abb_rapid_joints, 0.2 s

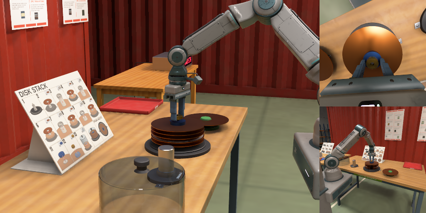R joints 46 43 37 91 -30 56 -154, 579 -203 123, 0 0 -100, 43 90 0, 44. Torso joints 569. Base. Camera 443 1351 547, 13 -96 -24, -99 -13 0
MoveAbsJ [46.4,43.2,37.4,91.4,-30.2,55.8,-153.8], vmax, fine, tool0;
g_MoveTo 44.3;
Set_torso [569.2];
Set_base [0.0,0.0,0.0];

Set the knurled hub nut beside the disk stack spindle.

MoveAbsJ [44.0,42.0,33.5,91.4,-27.0,54.8,-140.1], vmax, fine, tool0;
